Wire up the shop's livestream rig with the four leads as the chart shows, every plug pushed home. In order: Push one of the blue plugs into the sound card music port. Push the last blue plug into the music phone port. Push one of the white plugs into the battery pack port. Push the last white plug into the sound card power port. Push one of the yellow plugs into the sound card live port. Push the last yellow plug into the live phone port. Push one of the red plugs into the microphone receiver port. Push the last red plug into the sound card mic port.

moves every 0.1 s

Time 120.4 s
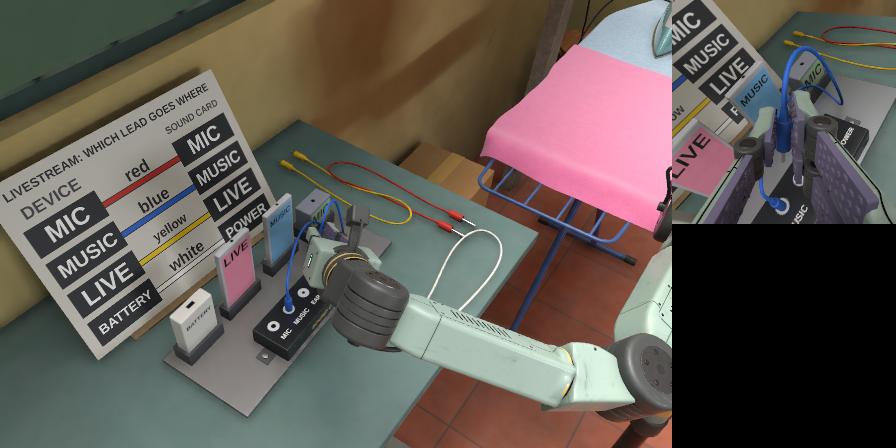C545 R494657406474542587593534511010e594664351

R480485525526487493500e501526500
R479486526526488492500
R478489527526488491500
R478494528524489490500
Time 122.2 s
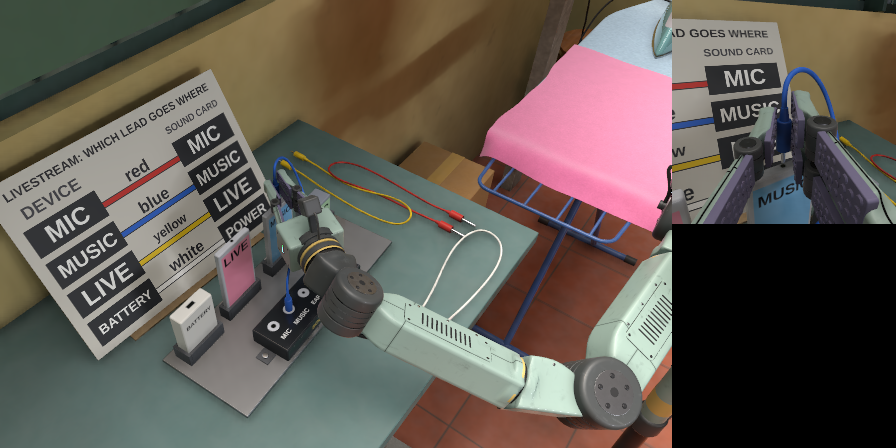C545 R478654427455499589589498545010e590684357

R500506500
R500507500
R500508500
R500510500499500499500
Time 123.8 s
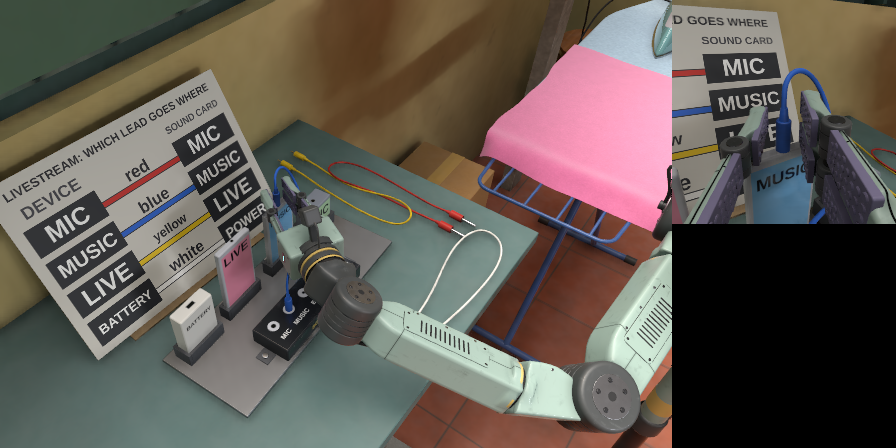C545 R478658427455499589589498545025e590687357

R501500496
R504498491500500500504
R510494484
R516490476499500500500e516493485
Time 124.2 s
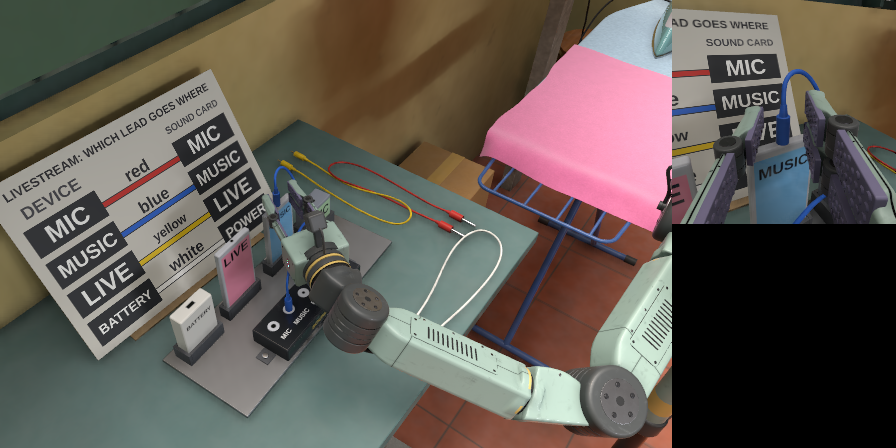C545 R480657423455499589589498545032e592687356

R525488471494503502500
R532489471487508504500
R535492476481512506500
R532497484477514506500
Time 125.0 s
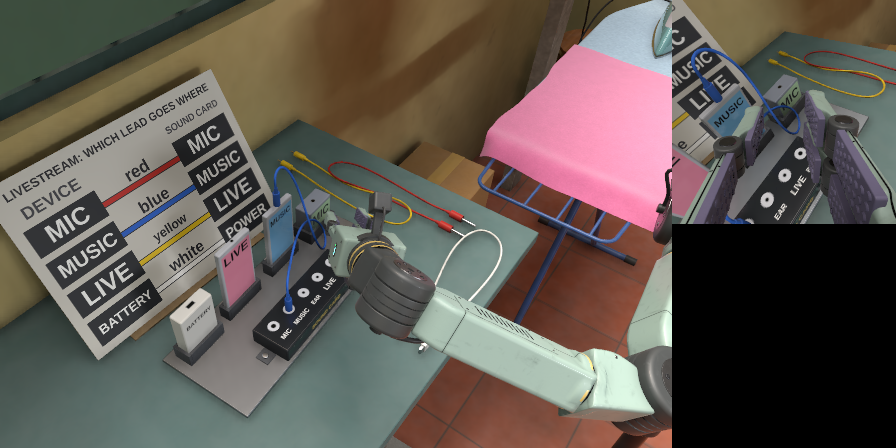C545 R506654408482546587595529505032e599666348

R527507499472517507500e501464502
R526509499472517508500e502466502
R525510500472517508500e505469502
R525511501473517508500
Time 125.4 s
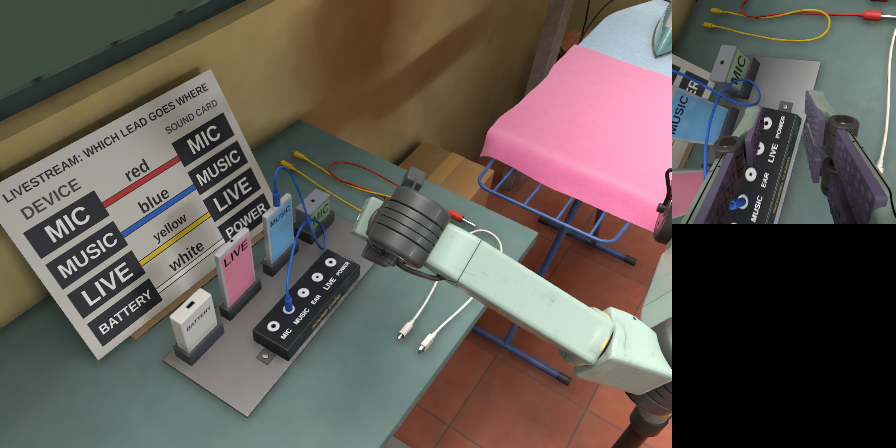C545 R515657408492572569590535474032e600652348

R523512501473516508500
R522514502473516508500
R522515502473516507500
R521517503474515507500
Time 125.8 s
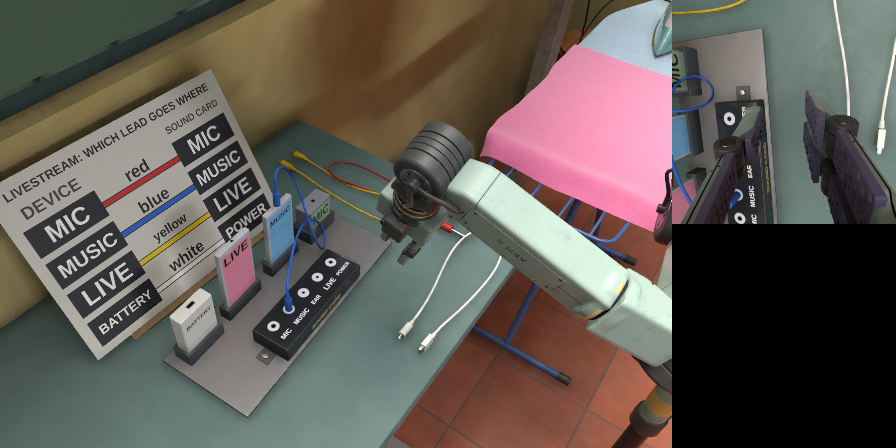C545 R526664409495594533574526438032e602643349

R520520503474515507500
R519523504474516508500
R518528504475515507500
R516533503478513506500e503488503
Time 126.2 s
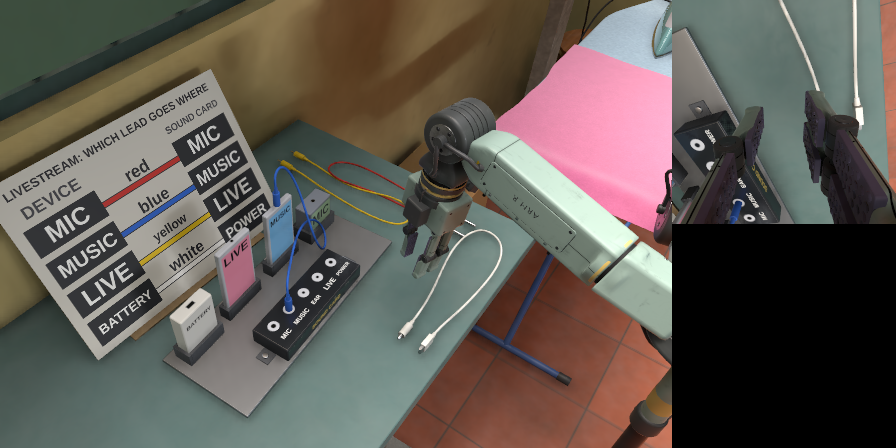C545 R533673410489599502559508419032e605636350

R510533502487508504500
R506527502495503501500
R502516501
hold
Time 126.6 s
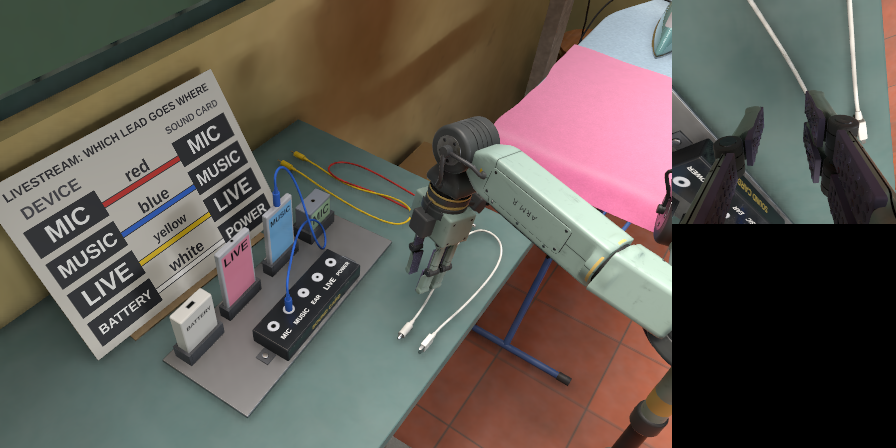C545 R536684411485598491552500415032e605636350

hold
R500500500
B500500501
B501496510
B504489526
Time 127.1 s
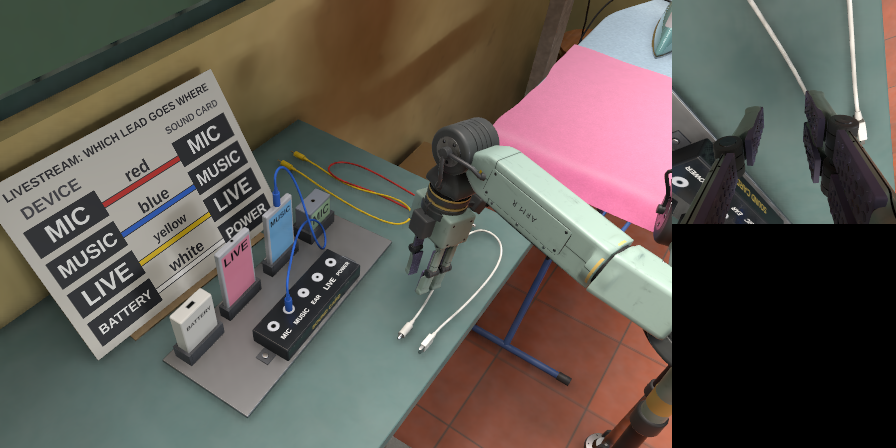C545 R536685410486599491553500415032e605636350

B508481545
B510475557
B510474560
B509476555
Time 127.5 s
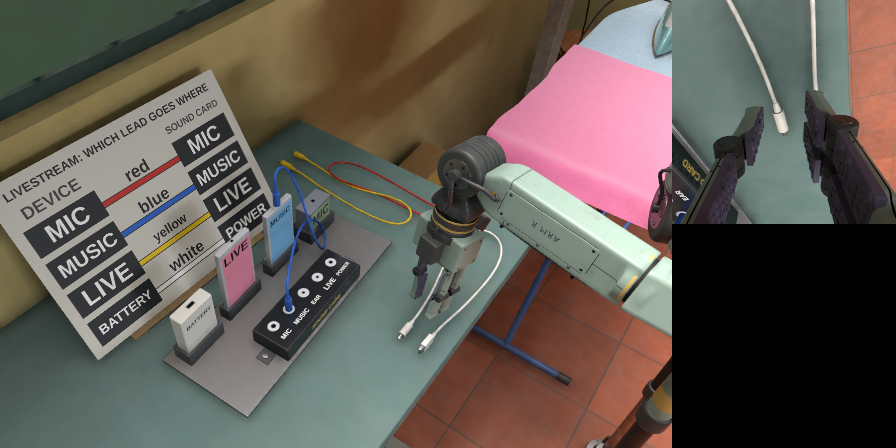C545 R537684399487599489564500423032e615636347

B508481546
B505488528
hold
hold
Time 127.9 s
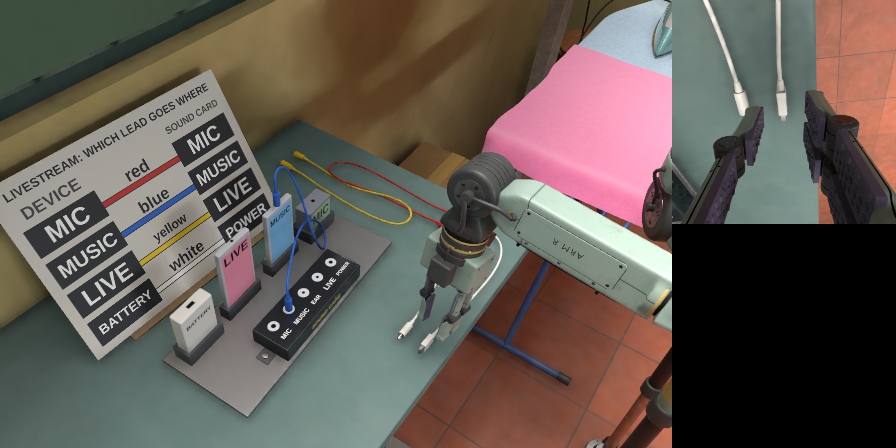C545 R540684389488599488572500431032e622636347

hold
hold
hold
R500502501492499508492
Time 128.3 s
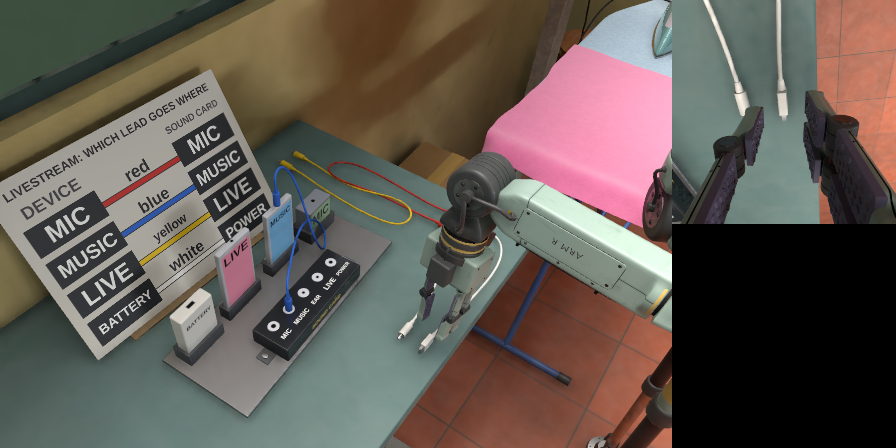C545 R540684389488599488572500430032e621636346

R500505501483497515500
R501507502479497519500e502495501
R501507503479497519500e495500501
R501508503480497519500e489501503
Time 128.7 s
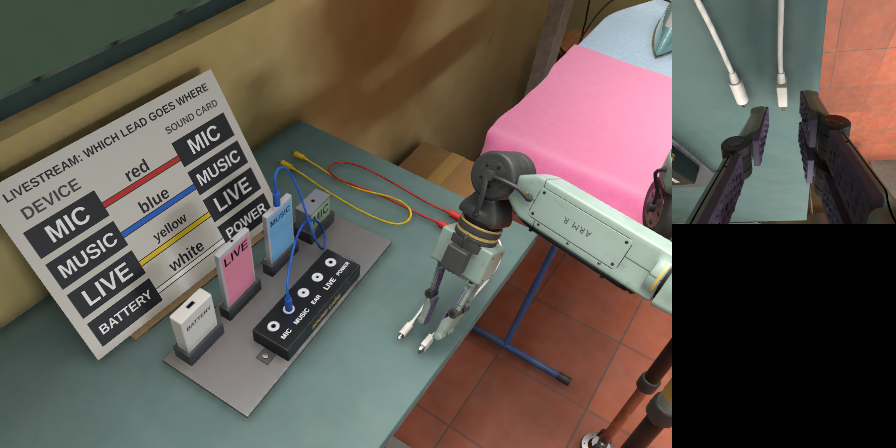C545 R540687390467586462575499434024e622634347

R501508503480497518500e481504504
R500512502488498512500e483510502
R500515501e490509500
R500513500e496506499
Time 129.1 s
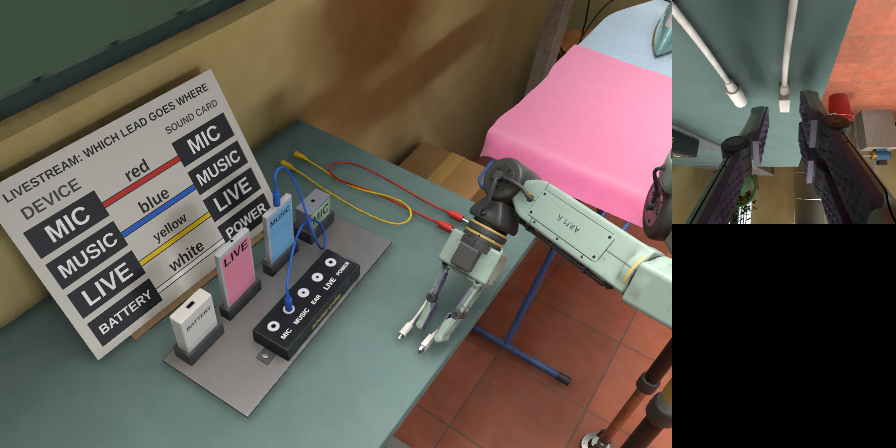C545 R540692390455571446577500436024e616636348

R500508500
R500505500
hold
hold
R500501500500500500476
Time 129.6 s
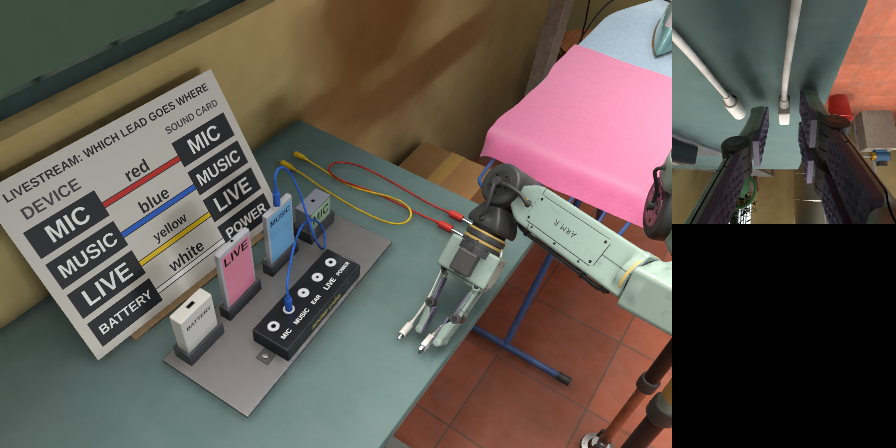C545 R540694390455571446577500436024e616637348

hold
hold
hold
hold
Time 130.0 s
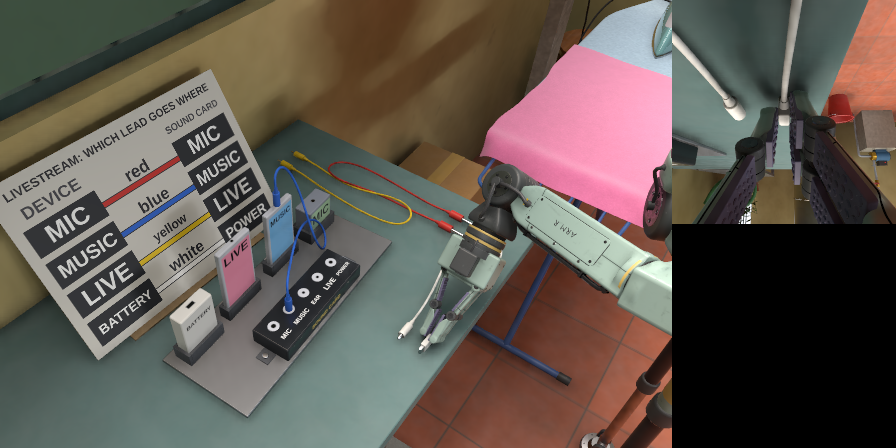C545 R540694390455571446577500436009e616637348

hold
R500500500
hold
hold
hold
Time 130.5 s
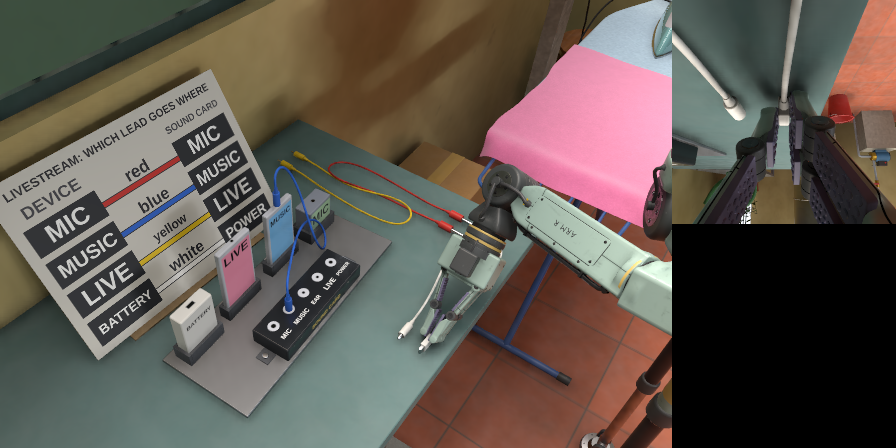C545 R540694390455571446577500436008e616637348

R498487500
R494473500500499501500
R486463500504493505500
R479462500508487509500
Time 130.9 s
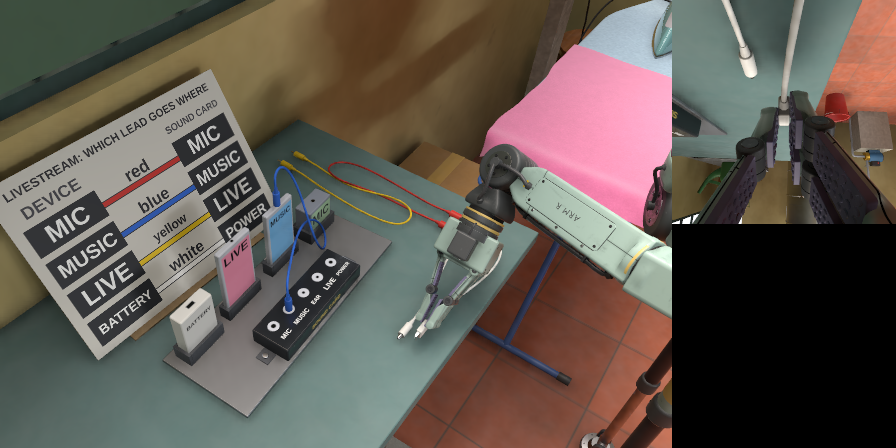C545 R536683390455571446581506441008e616634349

R474466500511483513500
R473472501512480515500
R473478501512479516500e480504507
R472481501512479517500
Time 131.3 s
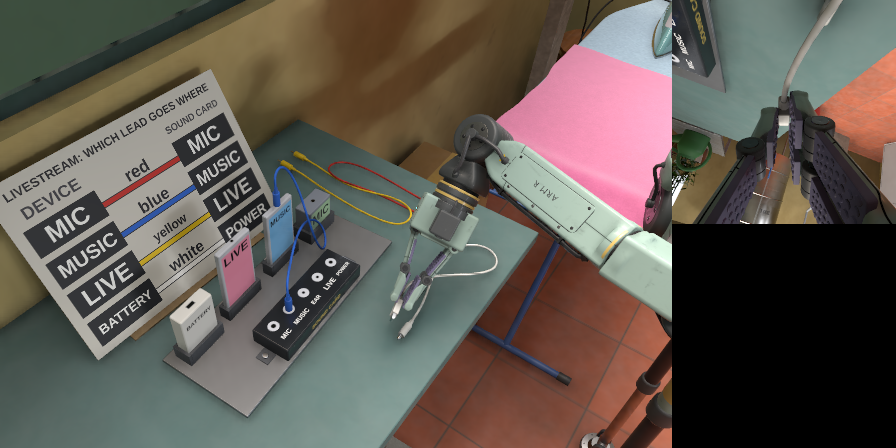C545 R525671391456571445590533470008e609633353

R473484500512480516500
R473485500513479516500
R472486500513479517500
R472488501512479517500
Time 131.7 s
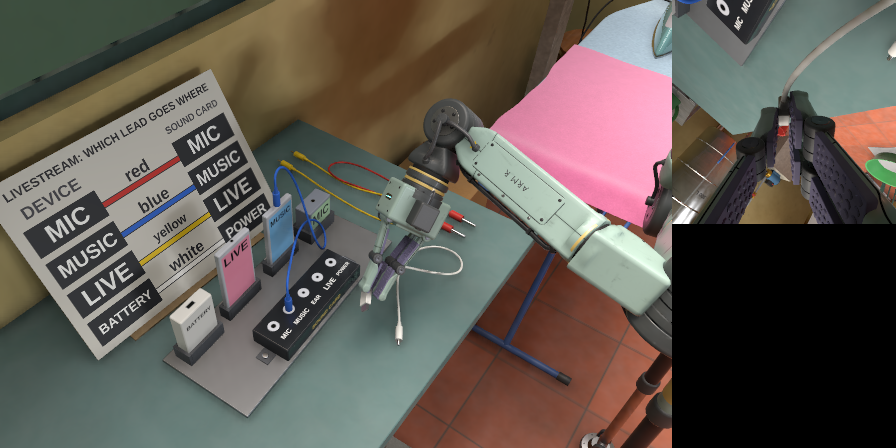C545 R515666390456571445585553501008e600635356

R472489501512479517500
R472489500513479516500
R472490500513479516500
R472491500512479517500e485495514
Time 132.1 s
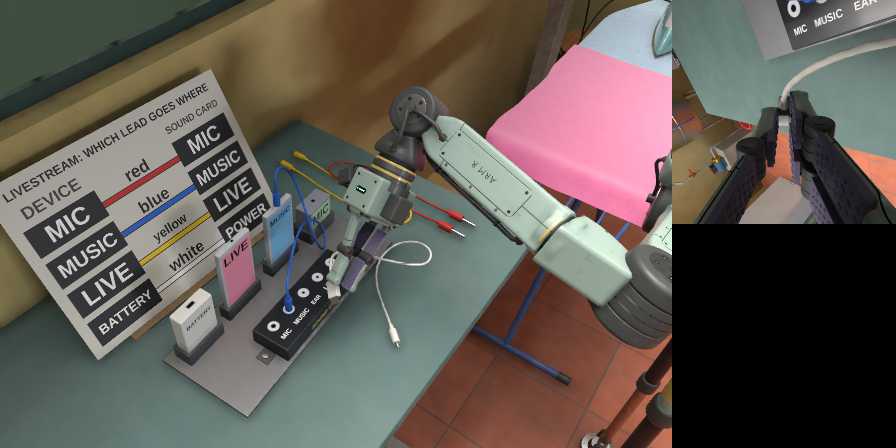C545 R502661390457571444561568540008e592636362

R472492501512479517500e486493515
R473492500512480517500
R472493500512479517500
R471494500512478517500
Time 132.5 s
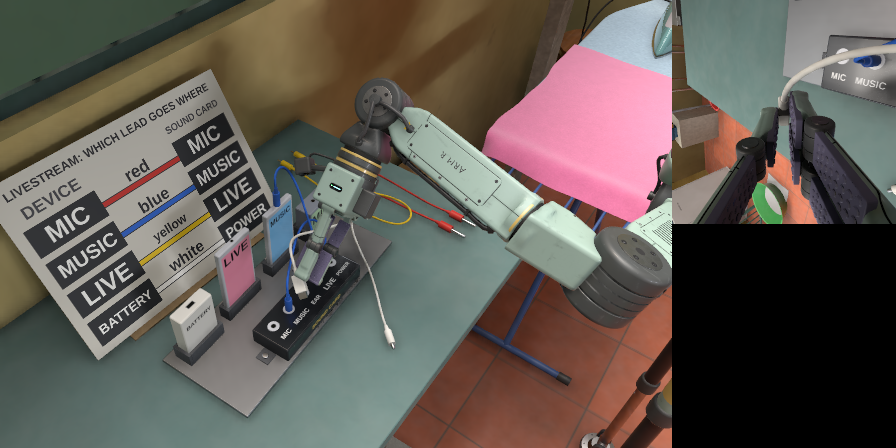C545 R490658390458571443527569566008e584636368

R472494501512479517500
R473495501512479517500
R472495500512479517500
R472496500511479517500
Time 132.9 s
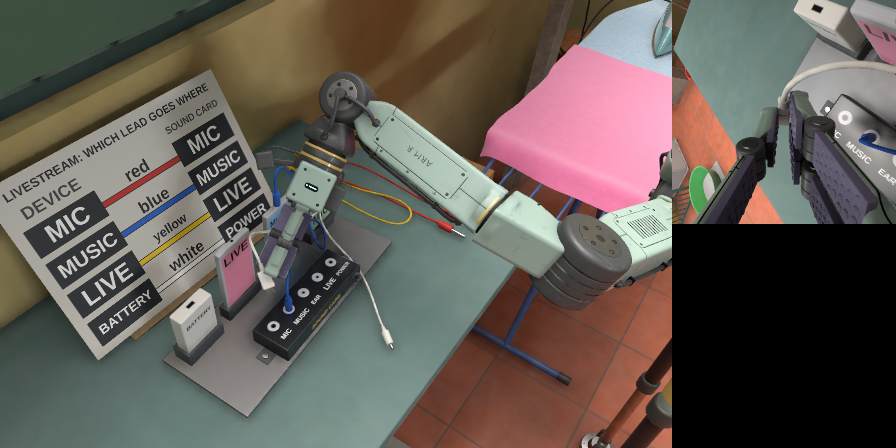C545 R478656390459571443488558581008e576638376

R472497500512479518500
R472498501511479518500
R473499500511479517500
R473499500512478517500
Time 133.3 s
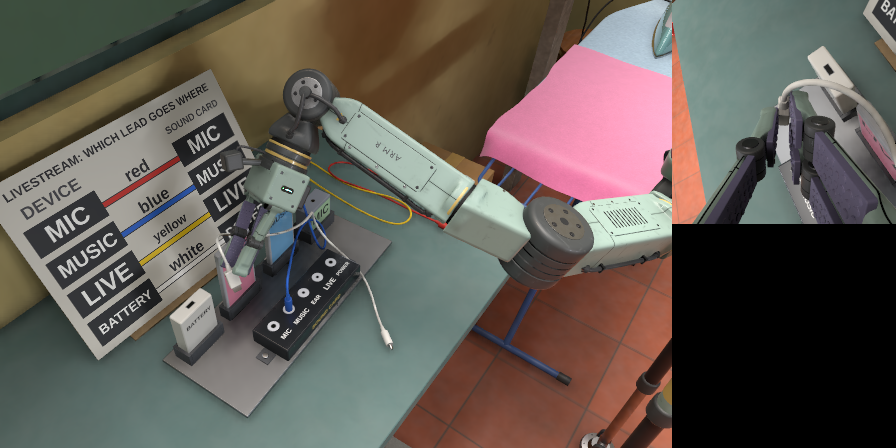C545 R468655390460571442455540580008e569641386

R473500500512479518500
R473502500511479518500
R474505500511479517500
R476507500510480516500
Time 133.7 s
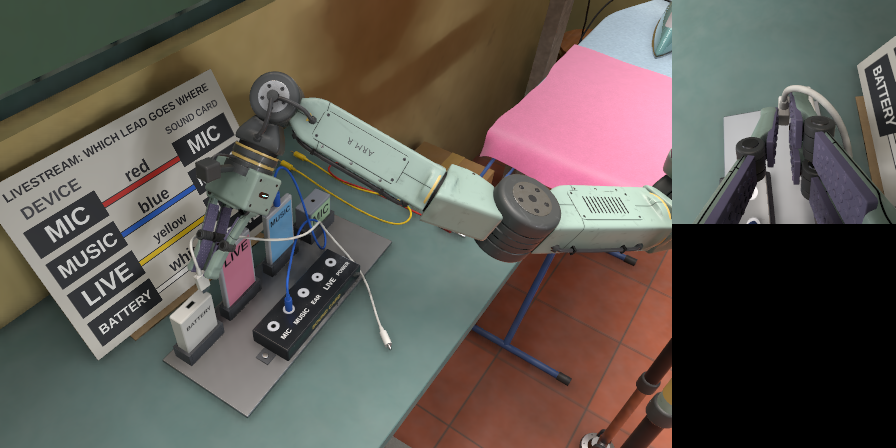C545 R456657390461571442422509562008e562642400

R480509499507486512500
R486510499503493506500
R492507499
hold
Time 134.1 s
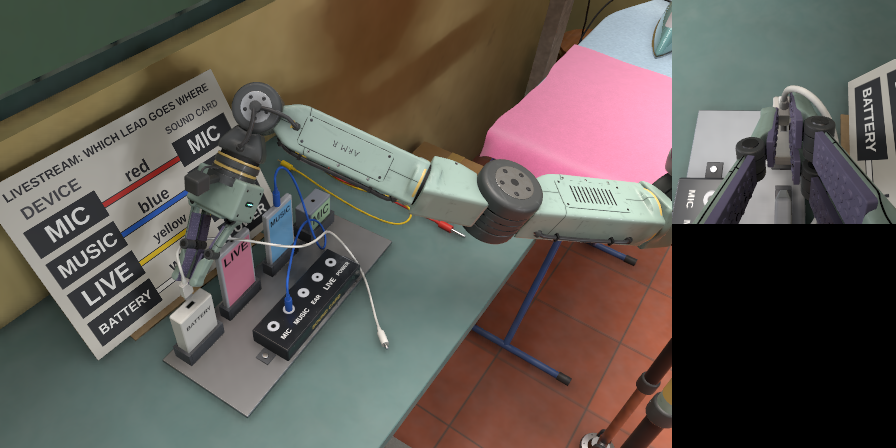C545 R451660389462571441416500554008e559644409

hold
hold
hold
hold
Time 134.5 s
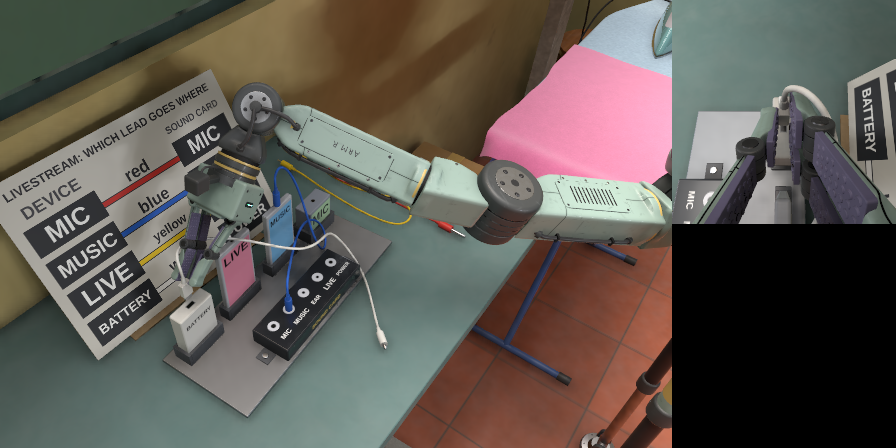C545 R451660389461571441416500555008e559644409

hold
hold
hold
hold
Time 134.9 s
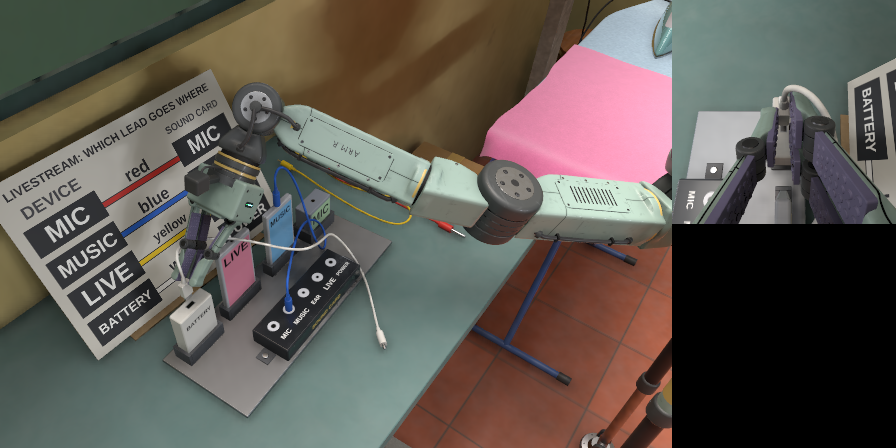C545 R451660389461571441416500555008e559644409

hold
R500505500500500501500
R500509500
R500510499
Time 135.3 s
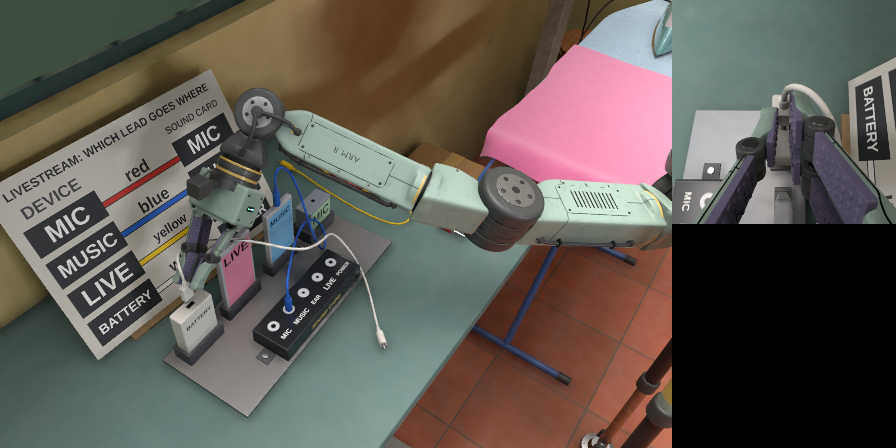C545 R451662389461570441416499555008e559645407

R500507500
hold
R500501500
hold
hold
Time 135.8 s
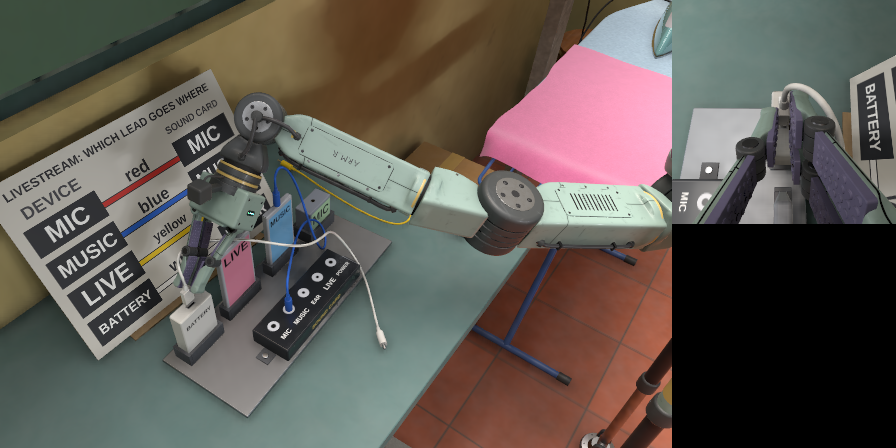C545 R451664389461571441416499555008e559646406

R500502500501500499500
R500503500
R500505500
R500506500
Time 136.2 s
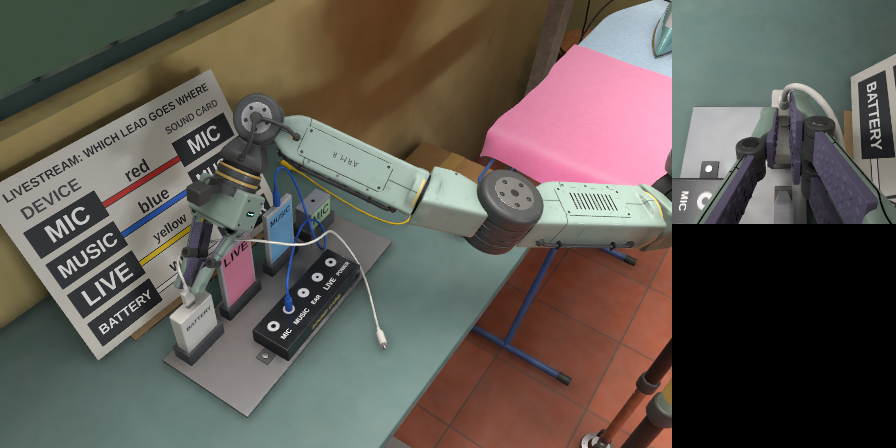C545 R451665389461571441416500555008e559646406

hold
hold
hold
R499504499
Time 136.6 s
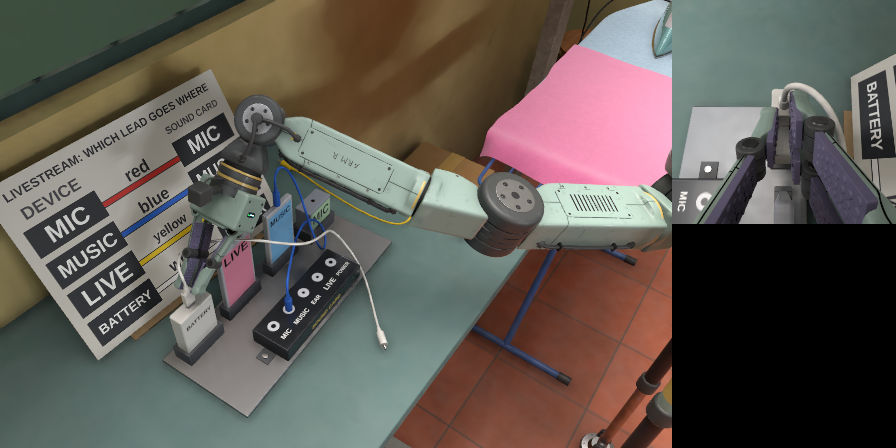C545 R451665389461571441416499555008e559647406

hold
hold
R500504500
hold
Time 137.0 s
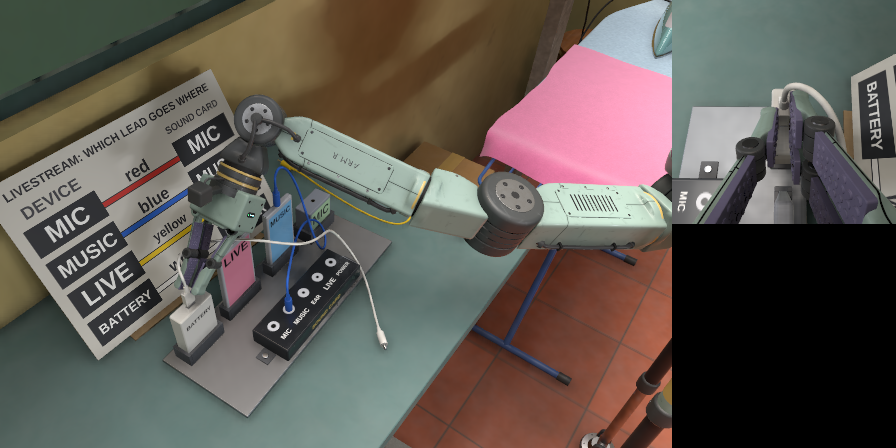C545 R451665389461571441416499555008e559646406

R499504501
R499504500
hold
hold
R500507500
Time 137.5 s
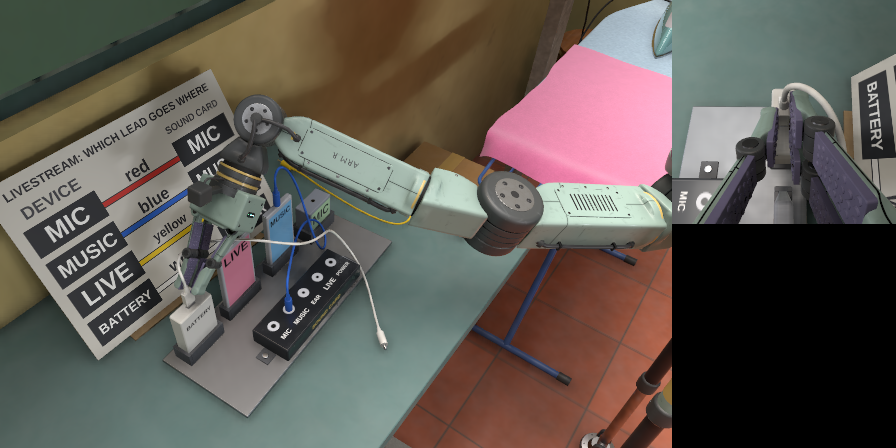C545 R451665389461571441416500555008e559646406

R500510500
R500513500
R499514500
R499514499
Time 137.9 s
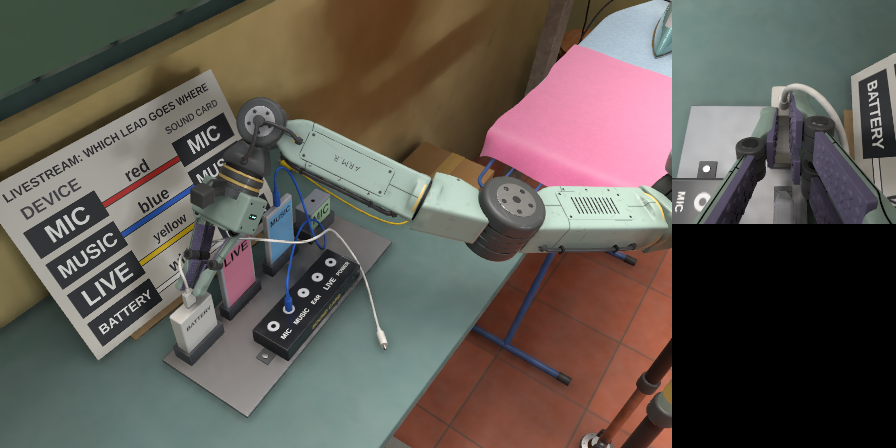C545 R451666390460570441416499555008e559648404

hold
hold
hold
R499505499
